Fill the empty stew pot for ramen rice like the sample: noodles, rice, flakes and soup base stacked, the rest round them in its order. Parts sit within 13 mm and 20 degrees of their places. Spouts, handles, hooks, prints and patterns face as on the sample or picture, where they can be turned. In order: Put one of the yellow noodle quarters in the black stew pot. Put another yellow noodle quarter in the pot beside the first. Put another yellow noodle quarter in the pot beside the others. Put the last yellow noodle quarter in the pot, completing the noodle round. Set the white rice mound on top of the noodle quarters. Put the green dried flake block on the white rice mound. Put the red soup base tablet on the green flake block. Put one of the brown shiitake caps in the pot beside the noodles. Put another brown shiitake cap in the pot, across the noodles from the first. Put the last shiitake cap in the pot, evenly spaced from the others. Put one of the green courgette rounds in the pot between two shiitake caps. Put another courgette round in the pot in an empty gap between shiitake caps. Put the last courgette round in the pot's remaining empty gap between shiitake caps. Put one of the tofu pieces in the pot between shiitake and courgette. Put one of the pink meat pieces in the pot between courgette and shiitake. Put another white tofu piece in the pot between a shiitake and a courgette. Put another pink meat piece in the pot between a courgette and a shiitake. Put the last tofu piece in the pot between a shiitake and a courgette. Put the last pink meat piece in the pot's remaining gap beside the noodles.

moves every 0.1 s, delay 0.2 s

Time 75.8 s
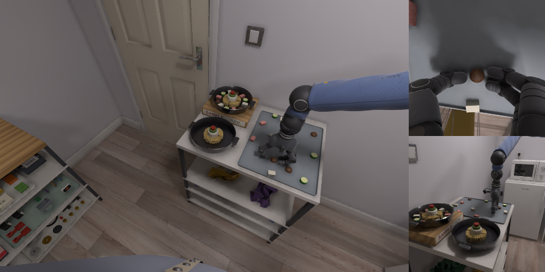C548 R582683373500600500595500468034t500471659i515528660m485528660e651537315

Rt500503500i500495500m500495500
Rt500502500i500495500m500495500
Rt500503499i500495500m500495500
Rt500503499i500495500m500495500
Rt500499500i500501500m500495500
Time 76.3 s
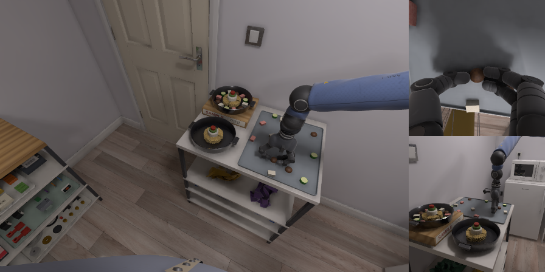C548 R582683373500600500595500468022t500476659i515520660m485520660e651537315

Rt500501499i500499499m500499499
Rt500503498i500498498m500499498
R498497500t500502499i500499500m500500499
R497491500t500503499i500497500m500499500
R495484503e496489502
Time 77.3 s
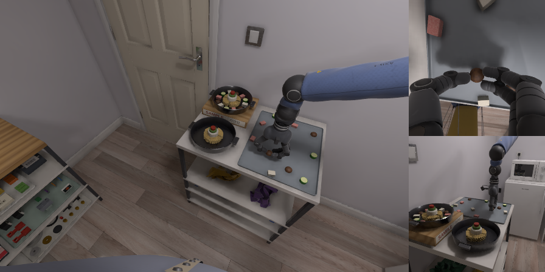C548 R572674382500600499594500466020t500476659i515520661m485519660e643532322

R456488539501505500500
R456489539501505500500e454502529
R455491539501505500500i500496498
R455492539501504500500
R455494539501504500500t500503499
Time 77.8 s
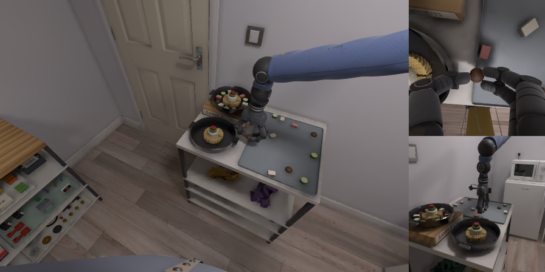C548 R550668403500600499590499457020t500476659i515520661m485518660e620532337

R455496539501505499500m500498499
R456498538501505499500
R461500534501505500500
R467502529501505500500
R475504521501504500500
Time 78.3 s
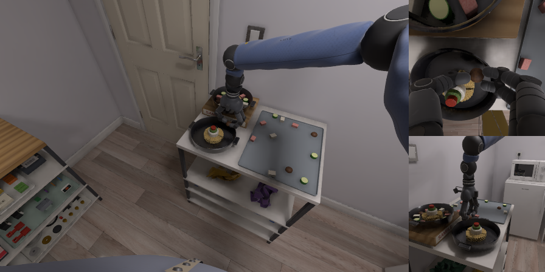C548 R528667423500600498586499449020t500476659i515520660m485518660e593537348

R482504515
R491501507501501500500
hold
R500499499
R500499499501500500500
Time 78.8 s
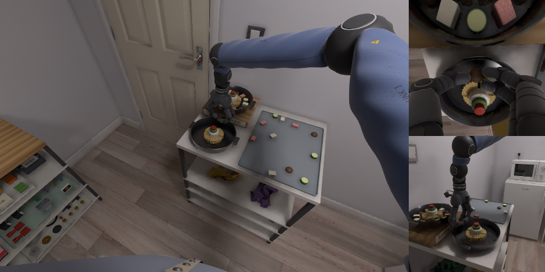C548 R520669430500600499584499446020t500476659i515520660m485518660e582541351

hold
hold
R500506499508500496500
R500512499517500492500
R499515497520500490500
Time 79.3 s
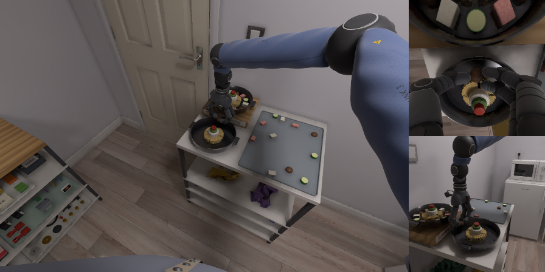C548 R520670430502600503584500446020t500476659i515520660m485518660e584540351

R499513498520500491500
R499513498513500494500
R499512498
R498509499
R498506499
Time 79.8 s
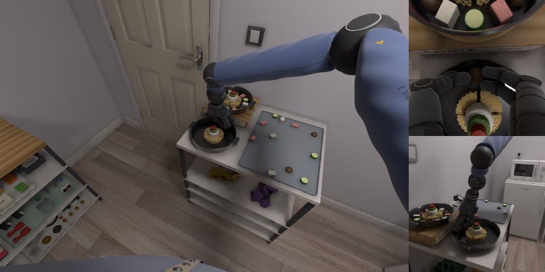C548 R521678430514595528584503446020t500476659i515519660m485518660e585541351

R499504498
R499503498e496501501
Re496500501
hold
hold
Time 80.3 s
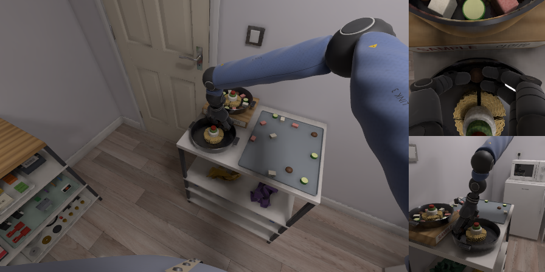C548 R520680430515595529584503446020t500476659i515519660m485518660e583542351

Rt500502500i500498499m500499500
Rt500501500i500499500m500499500
Rt500498500i500502500m500502500
Rt500497500i500503500m500503500
Rm500504500
Ri500503500
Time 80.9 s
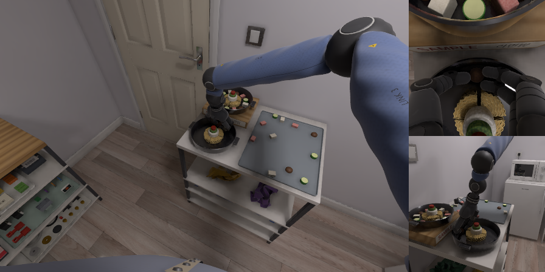C548 R521680430514595528584503446021t500475659i515520660m485519660e583542351

Rm500501500
hold
R500494499i500502501
R501486499
R508476498499502501500i500502501
R520470497498506503500i500502500
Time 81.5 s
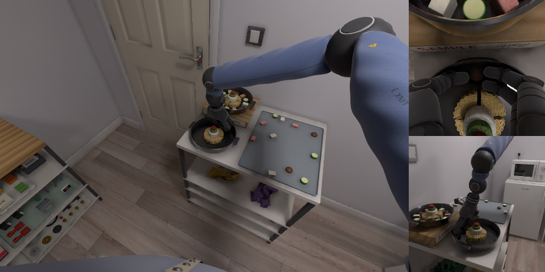C548 R521679430515595529584503446027t500473659i515523660m485522660e584540351

R535471496496512506500t500501500i500501500m500501500
R550477495494518508500t500502499i500500499
R559484494492521509500i500499499
R562490494492522509500m500501500
R562494494491523508500
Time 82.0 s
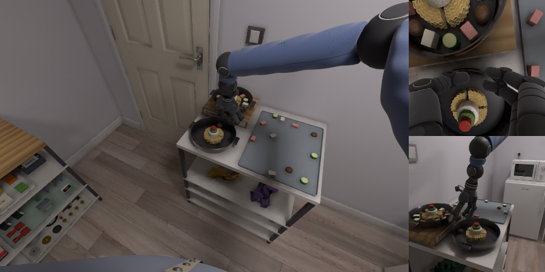C548 R538666428511597520571507430027t500474659i515524660m485523660e604535345

R562496493490523507500
R560499493492522506500
R561501492494523504500e531510484
R562502492496523502500e529510484
R562502492498522501500e530509482
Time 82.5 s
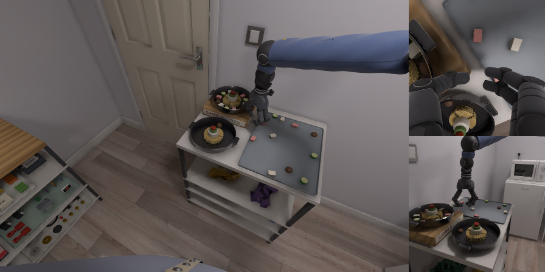C548 R571665424501600503536502407026t500475658i515524660m485523660e626540335

R561503492499522500500
R561504492500523500500
R560504492500523500500
R560505492500522499500
R561504492500522499500
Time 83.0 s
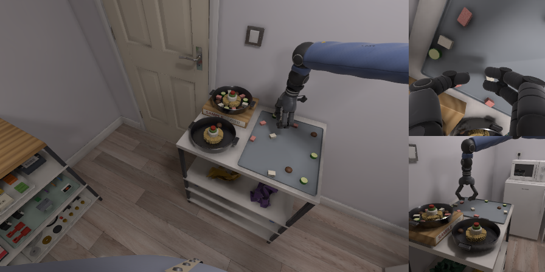C548 R604667420499600500494500400026t500475658i515524660m485523660e642544323

R561505492500522499500e519510484
R557505492500522499500e515509487
R551504493500522499500e512509490
R541501494500520499500
R530500495500515499500
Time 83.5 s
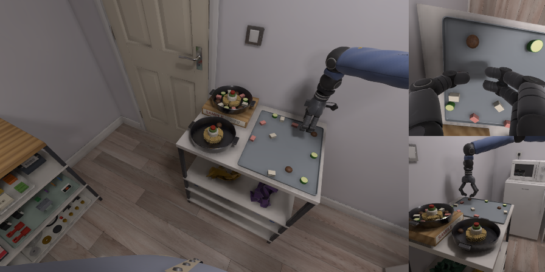C548 R635670416500600499455499411026t500475658i515524660m485523660e653548314

R518499497500509500500
R507499498500504500500
hold
hold
R497508499t500496500i500504500m500504500
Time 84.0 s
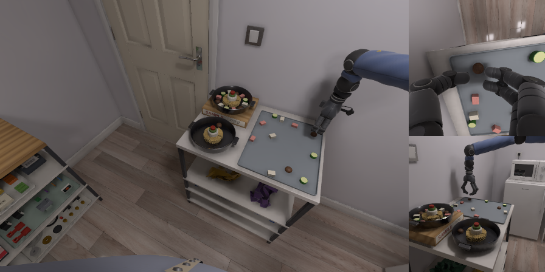C548 R647671414499600499438499422026t500475658i515524660m485523660e655550312

R496518499501500499500
R497522498
R498518499
R498512499
R498509499
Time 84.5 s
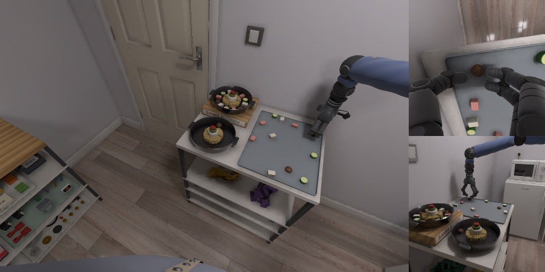C548 R647679414500600500438500422034t500471659i515527660m485527660e654554312

R499504499
hold
hold
hold
Rt500507500i500495500m500495500
hold
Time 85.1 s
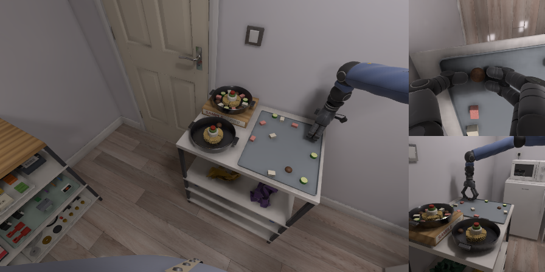C548 R646683414500600500438500422034t500471659i515528660m485527660e654556313

Rt500506500i500495500m500495500
Ri500495500m500494500
Ri500495500m500495500
Rt500497500i500501500m500494500
Rt500499499i500499499m500499499
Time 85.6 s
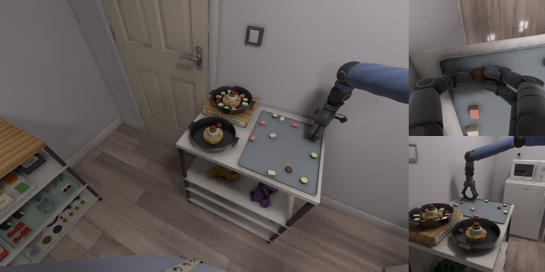C548 R646683414500600500438500422021t500477659i515521661m485520661e654556313

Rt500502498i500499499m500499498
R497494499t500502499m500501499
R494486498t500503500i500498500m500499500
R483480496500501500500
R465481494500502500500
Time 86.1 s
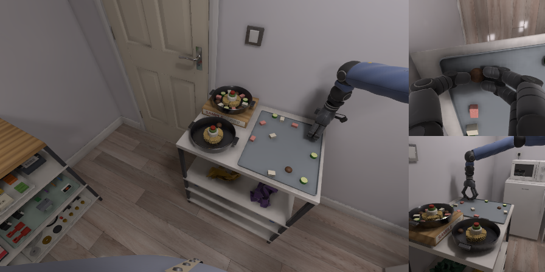C548 R646680414500600500438500422021t500477658i515521660m485519660e654555312

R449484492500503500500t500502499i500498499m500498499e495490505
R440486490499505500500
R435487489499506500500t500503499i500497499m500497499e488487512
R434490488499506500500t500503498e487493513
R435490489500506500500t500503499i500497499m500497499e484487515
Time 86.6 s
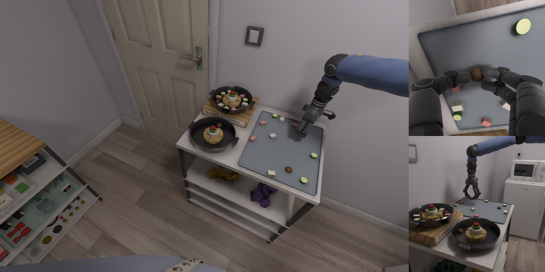C548 R620672410501600500432500426018t500478659i515520660m485518660e653548314

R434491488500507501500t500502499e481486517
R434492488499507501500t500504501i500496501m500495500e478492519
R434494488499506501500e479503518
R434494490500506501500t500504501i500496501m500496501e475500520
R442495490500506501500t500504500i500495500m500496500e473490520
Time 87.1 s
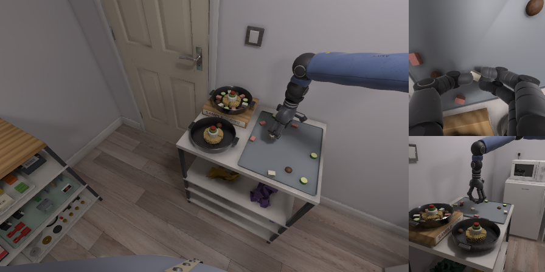C548 R586669404501600500424501435008t500483658i515515660m485513660e644543322

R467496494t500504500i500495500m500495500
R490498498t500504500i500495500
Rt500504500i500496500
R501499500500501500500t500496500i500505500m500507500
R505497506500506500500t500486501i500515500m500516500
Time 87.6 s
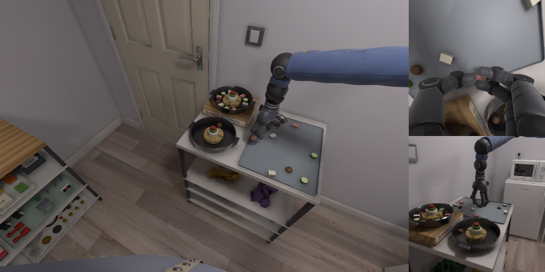C548 R571668402500600500421500439000t500489659i515508660m485507660e637540327

R512497514500512500500t500481500i500518499m500518500
R524498524500519500500i500515500m500515500
R532501532500524500500
R540503539501526500500t500498500e494512505
R543505543501527500500
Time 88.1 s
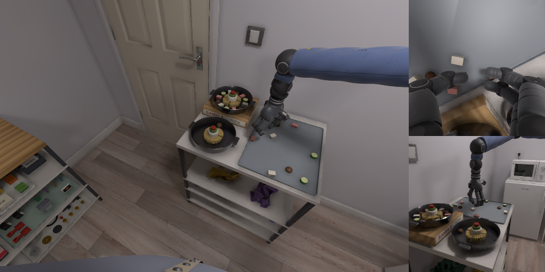C548 R580668411500600499408500462034t500470659i515527660m485527660e637543328

R541504542501527500500
R535504536501526500500
R527503527501522499500
R518500519501516499500
R508499509501508499500
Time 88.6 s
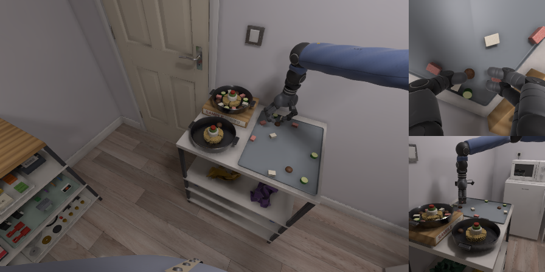C548 R601670431499600499400499508036t500470659i515529660m485529660e631550332

hold
hold
hold
hold
R500499499
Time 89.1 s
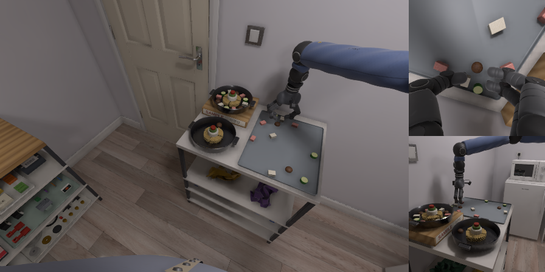C548 R603671434499600500401499515036t500470659i515529660m485529660e629551333

hold
hold
hold
R498509499
R498519499499500499500
R498522499
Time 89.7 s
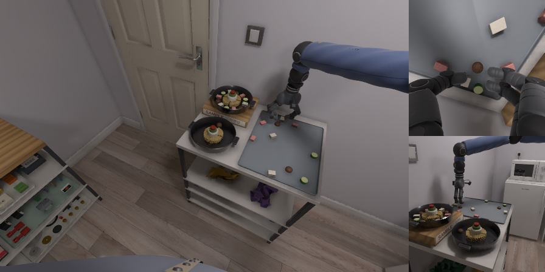C548 R603672434500600500401500515036t500470659i515529660m485529660e629552333

R497517500e490512505
R498514498e494510502
R499509499e494507502
Re495507502
hold
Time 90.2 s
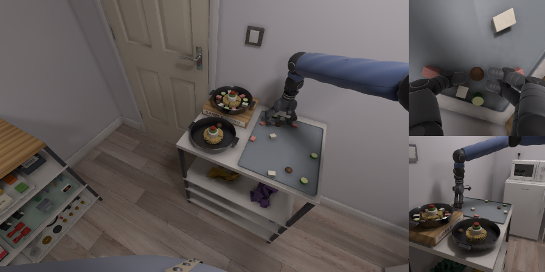C548 R603683433500600499401500515036t500470659i515529660m485529660e627557334

R499498499
hold
Rt500506500i500496500m500496500
Rt500507500i500495500m500495500
Ri500495500m500495500
Ri500495500m500495500
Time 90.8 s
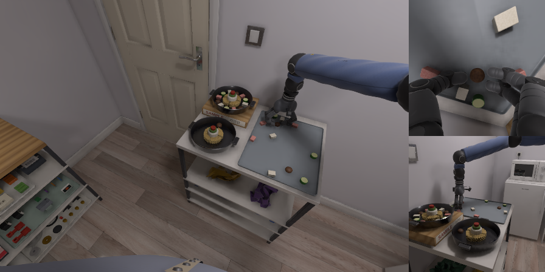C548 R603683433500600499401500515032t500473659i515527660m485527660e627558334

Rt500502500i500495500m500495500
Ri500495500m500495500
Rt500503500i500495500m500495500
Rt500499499i500499499m500500499
Rt500501498i500498498m500499499
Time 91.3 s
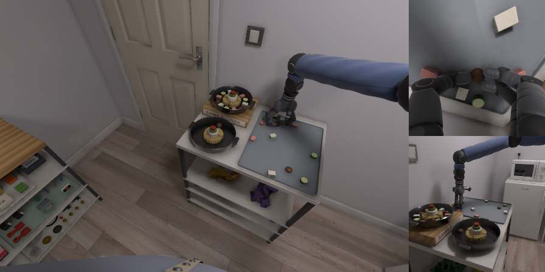C548 R603683433500600499401500515021t500477659i515521661m485520660e627558334

Rt500502498m500499499
R498497499t500504498i500497499m500498499
R497490498
R493483496t500503499
R481480490500498500500
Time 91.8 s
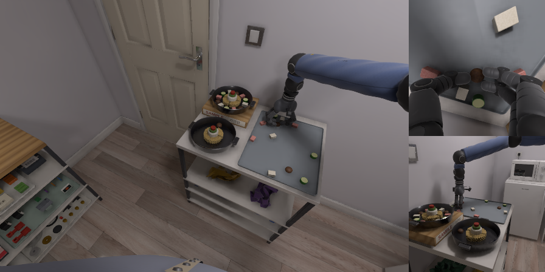C548 R603682433500600499401500515021t500477658i515520660m485520660e627557334

R466480483500495500500e502486499
R454482478500491500500
R447484474500489500500e494478503
R444487472499488500500e491481505
R444488472499488500500e491487505
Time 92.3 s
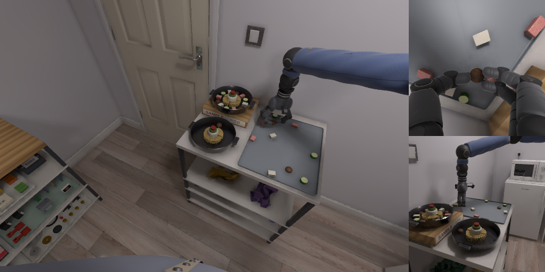C548 R588673426501600500400501506020t500477659i515520660m485520659e629548333

R444493471499488501500e489497506
R444489474499488501500
R443493472499488501500
R443495471499488500500
R443496472499488500500
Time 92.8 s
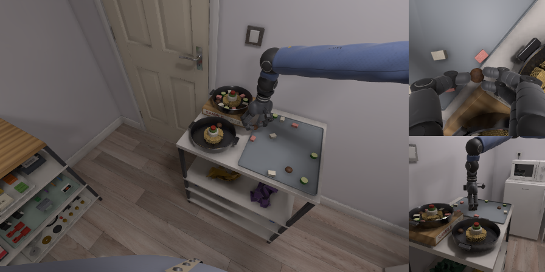C548 R559668411501600500401500484020t500477659i515520660m485520659e624542336

R444497473499488500500e477499512
R450500475500488501500e477499511
R457502478500489501500
R468504483499491500500
R477504488499493500500
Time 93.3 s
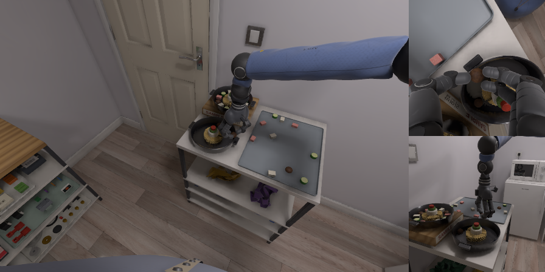C548 R531667398501600500407501462020t500477659i515520660m485520659e613541342

R488503494
R495500498500499501500
hold
hold
R499506500493499495500e469489511
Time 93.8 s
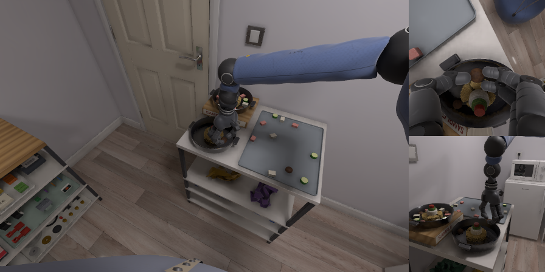C548 R523669394500600499411500455020t500477659i515520660m485520659e609542343

R499512501486499489500e441488520
R497513504482500487500e427499522
R498514503482500487500
R499512501489500491500
R499510499496500496500e470505506
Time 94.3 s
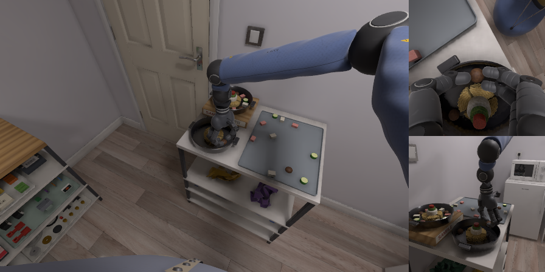C548 R524674394513597479411502454020t500477659i515520660m485520659e583540351

R501508499e484499502
R500506499e489498501
R499506499
R499500501
hold
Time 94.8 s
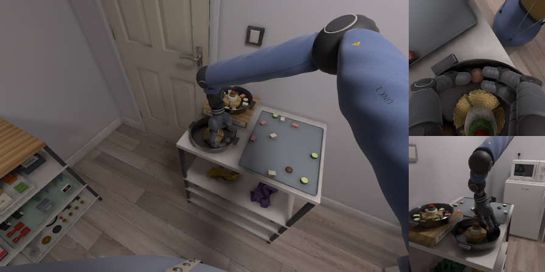C548 R524678394519594473412504453020t500477659i515520660m485519659e575540353

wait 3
R499499499i500498499
Rt500501500i500499500m500499500
Rt500499500i500501500m500501500
Rt500498500i500502500m500502500
Rt500497500i500503500m500504500
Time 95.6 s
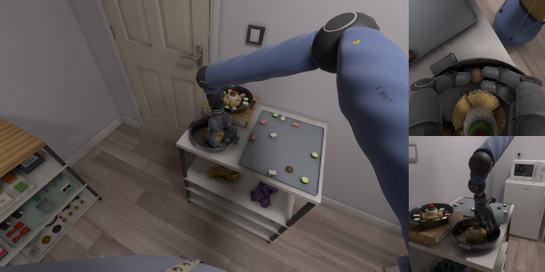C548 R524679394519594473412504453020t500477659i515520660m485519659e575540353

Rt500498500i500504500
hold
hold
R499498499i500502500
R499491499e494490500
R501483498i500502500e495477498
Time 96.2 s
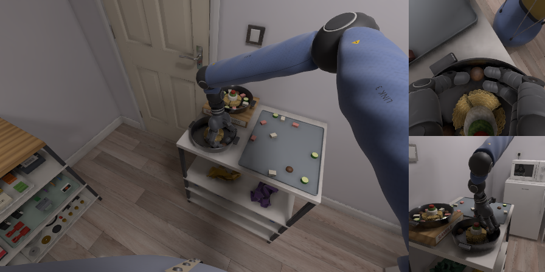C548 R524679394519594473412504453026t500474659i515523660m485523660e575540353

R508473495503503500500e515471494
R517467490506507501500i500499500e544478489
R527471487509511503500i500499500e565486484
R535482483510512504500t500501500
R538487481510513505500
